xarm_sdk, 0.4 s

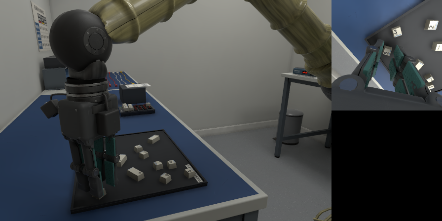R 784 176 903, 0 0 -100, -48 -88 0, 24. Camera 652 521 1129, 3 -96 -28, -100 -3 -1
arm.set_servo_cartesian([784.3, 176.2, 903.0, 179.9, 0.0, -28.4])
arm.set_gripper_position(182)

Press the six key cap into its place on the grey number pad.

arm.set_servo_cartesian([785.7, 173.6, 902.9, 180.0, 0.0, -28.4])
